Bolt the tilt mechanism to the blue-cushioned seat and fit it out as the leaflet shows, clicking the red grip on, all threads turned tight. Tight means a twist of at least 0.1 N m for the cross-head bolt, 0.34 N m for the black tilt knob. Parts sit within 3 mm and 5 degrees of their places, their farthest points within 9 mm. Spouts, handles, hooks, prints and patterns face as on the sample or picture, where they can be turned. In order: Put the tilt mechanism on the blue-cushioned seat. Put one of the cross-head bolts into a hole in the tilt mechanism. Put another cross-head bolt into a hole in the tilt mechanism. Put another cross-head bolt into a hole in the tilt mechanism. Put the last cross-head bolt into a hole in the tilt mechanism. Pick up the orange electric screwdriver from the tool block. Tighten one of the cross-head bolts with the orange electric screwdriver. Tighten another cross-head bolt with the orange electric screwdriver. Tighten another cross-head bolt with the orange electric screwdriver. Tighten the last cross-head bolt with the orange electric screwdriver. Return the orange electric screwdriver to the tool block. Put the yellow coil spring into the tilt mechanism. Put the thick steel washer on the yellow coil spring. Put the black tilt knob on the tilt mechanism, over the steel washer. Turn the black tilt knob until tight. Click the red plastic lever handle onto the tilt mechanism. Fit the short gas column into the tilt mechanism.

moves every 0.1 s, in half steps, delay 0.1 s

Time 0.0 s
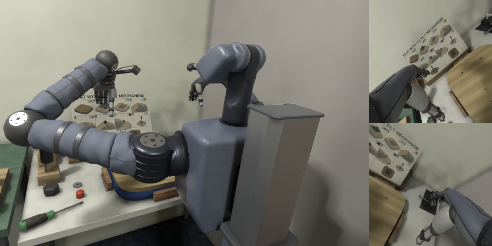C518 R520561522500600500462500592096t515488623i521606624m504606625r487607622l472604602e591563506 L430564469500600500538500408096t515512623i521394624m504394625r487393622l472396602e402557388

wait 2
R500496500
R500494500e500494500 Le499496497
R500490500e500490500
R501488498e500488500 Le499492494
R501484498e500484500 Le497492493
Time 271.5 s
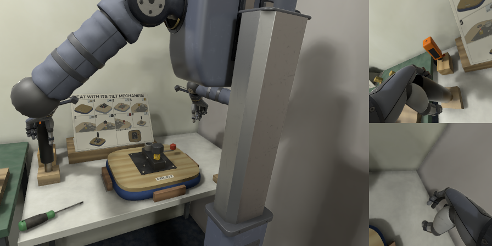C518 R524592550500600500546500589040t515519624i524575625m506575625r490540566l478539559e582549485 L366599465500600500579499439074t515498624i521409626m504409625r488408621l472407608e418534378

Lt500495500i500504500m500505500r500505500l500507501
Lt500495500i500504500m500505500r500505500l500507501
Lt500495500i500504500m500505500r500505500l500506500
Li500504500m500505500r500505500l500505500
Lt500496500i500504500m500505500r500505500l500505500
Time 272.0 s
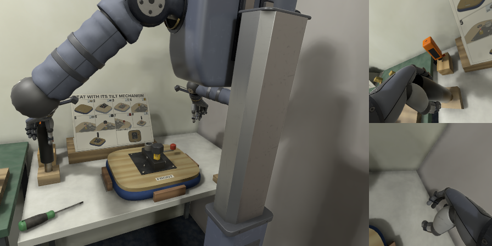C518 R524592550500600500546500589040t515519624i524575625m506575625r490540566l478539559e582549485 L366599465500600500579499439058t515490624i521416626m504417625r488417621l473416609e418534378

Lt500496500i500505500m500505500r500505500l500505500
Lt500496500i500505500m500505500r500505500l500505500
Lt500496500i500505500m500505500r500505500l500505500
Lt500496500i500505500m500502500r500505500l500505500
Lt500501500i500505500m500500499r500505500l500505500
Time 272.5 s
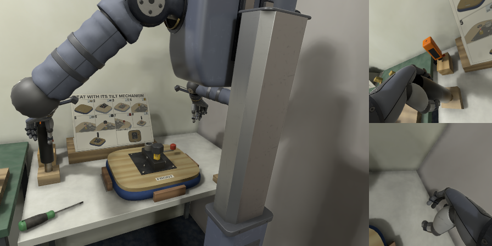C518 R524592550500600500546500589040t515519624i524575625m506575625r490540566l478539559e582549485 L366599465500600500579499439047t515485624i521423626m504424626r488424621l472424609e418534378

Li500506500r500505500l500505500
Lt500493499i500503499m500503499l500501500
Lt501479496i500508498m500506499
Lt502467492i500513497m500509498
Lt502468492i499516497m500510498
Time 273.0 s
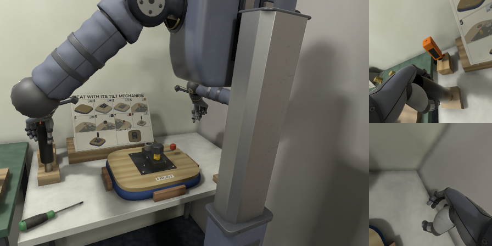C518 R524592550500600500546500589040t515519624i524575625m506575625r490540566l478539559e582549485 L366600465500600500579499439043t515483624i521425625m504424625r488430621l472428609e418534378

Li499518496m500511498r500501500l500501500
Lm500512497
hold
Lm501512497
L500494500
L500484500
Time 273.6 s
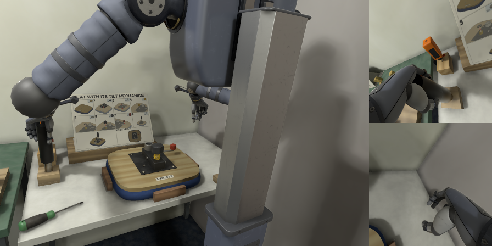C518 R524592550500600500546500589040t515519624i524575625m506575625r490540566l478539559e582549485 L366599465501600499579499439042t515481624i521425625m503424625r488431621l472429609e418534378

L499462502
L500434503
L506418502502502501500
L517418504
L535432511500504500500e485478490
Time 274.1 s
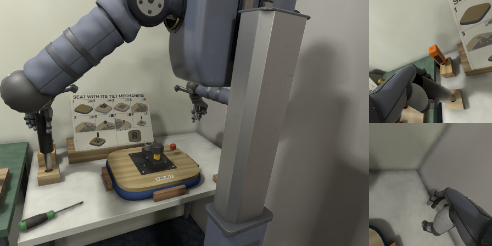C518 R524592550500600500546500589040t515519624i524575625m506575625r490540566l478539559e582549485 L367586465500600500579500439042t515481624i521425625m504424625r488431621l472429609e415530375

L556450523500508500500e491490498
L575466531500512500500e502504507
L592476537500514500500e510516513
L600478539500516500500e512520520
L602478540500516500500e512522526
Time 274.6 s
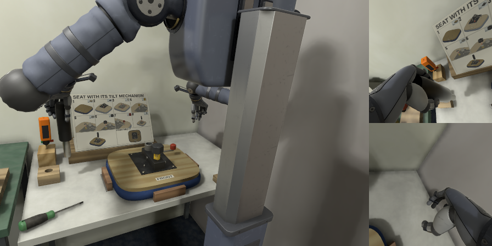C518 R524592550500600500546500589040t515519624i524575625m506575625r490540566l478539559e582548485 L386576473500600500573500431042t515481624i521425625m504424625r488431621l472429609e414529375

L602476540500514500500e514524533
L600478539500514500500e516526537
L600478539500516500500e518526541
L600478539501516498500e521526546
L602478540500514497500e525526552
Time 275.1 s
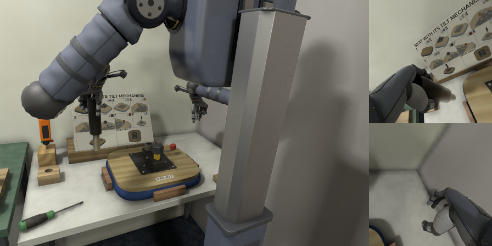C518 R524592550500600500546500589040t515519624i524575625m506575625r490540566l478539559e582549485 L414571484500600500562500421042t515482624i521425625m504424626r488431621l472429609e419536384

L600478539498514499500e528524557
L600478539500516500500e530522558
L602478540500516500500e533522561
L600478539500516500500e535520565
L600478539500516500500e537516565
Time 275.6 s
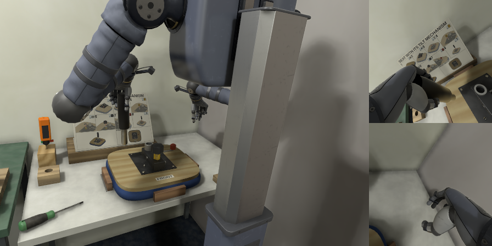C518 R524592550500600500546500589040t515519624i524575625m506575625r490540566l478539559e582548485 L442566495500600500550500413042t515481624i521425625m504424626r488431621l472429609e427543399

L596480538500514500500e539512563
L588480534501512498500e540508559
L572486526501510498500e533506545
L550498518500508500500
L528508510
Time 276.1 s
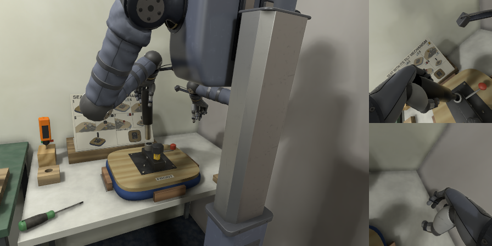C518 R524592550500600500546500589040t515519624i524575625m506575625r490540566l478539559e582548485 L465563504500600500539500408042t515482624i521425625m504424626r488431621l472429609e438546415

L512512502
L501508498
hold
hold
hold
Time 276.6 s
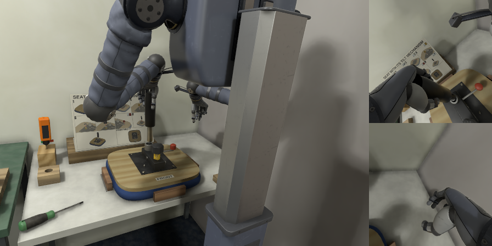C518 R524592550500600500546500589040t515519624i524575625m506575625r490540566l478539559e582548485 L467565505500600499539499408042t515482624i521425625m504424626r488431621l472429609e440547416

L501496498
L501496498
hold
L501494498
Lt503470492m501513496
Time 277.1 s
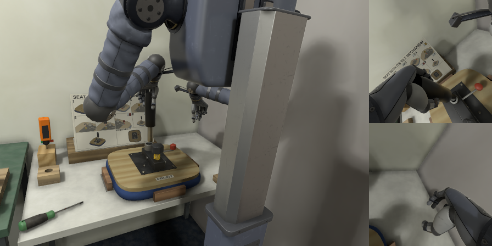C518 R524592550500600500546500589040t515519624i524575625m506575625r490540566l478539559e582548485 L467566505500600500539499408042t515482624i521425625m504424626r488431621l472429609e440547416

hold
L501496498
hold
L501500498t503461486i499523494m501515495
L503504497500500503500t504459485i499524494m501516495
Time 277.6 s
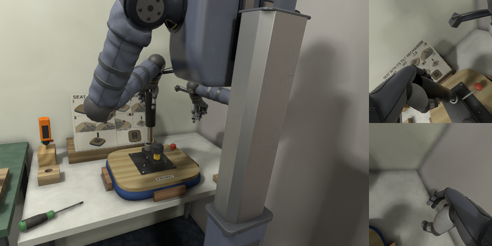C518 R524592550500600500546500589040t515519624i524575625m506575625r490540566l478539559e582548485 L467566505500600500539500408042t516481624i521425625m504424625r488431621l472429609e440547416

L504508495499500504500t504457483i499527492m501518494r500502500l500503500
L503510497499500504500
L503508497
L501506498
L501504498
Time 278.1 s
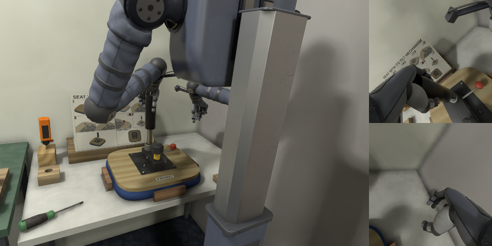C518 R524592550500600500546500589040t515519624i524575625m506575625r490540566l478539559e582548485 L468569504498600499538500408041t516481624i521425626m504424625r488432622l472432609e441548415

L501504498499500502500
L501506498
hold
hold
hold
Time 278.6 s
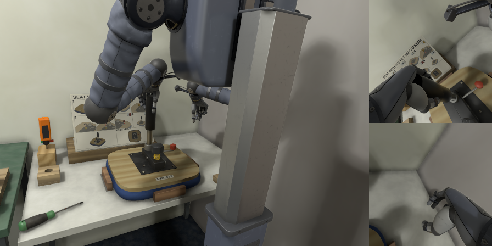C518 R524592550500600500546500589040t515519624i524575625m506575625r490540566l478539559e582548485 L468569504497600499538500408041t516481624i521425626m504424625r488432622l472432609e441548415

L498502499
L498506499
L500508500
L500512500
L500516500
L498520499
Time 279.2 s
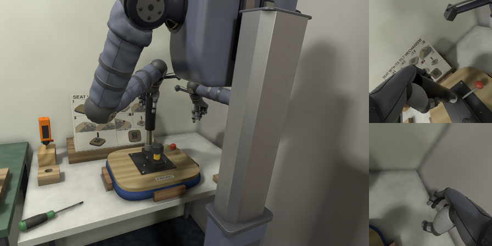C518 R524591550500600500546500589040t515519624i524575625m506575625r490540566l478539559e582548485 L468570504497600499538501408041t516481624i521425625m504424625r488432622l472432609e441548415

L498522499
L497524497t503458484m500519494r500501500
L497528497
L497532497t504457483i499526493m500516496
L497534497r500505498
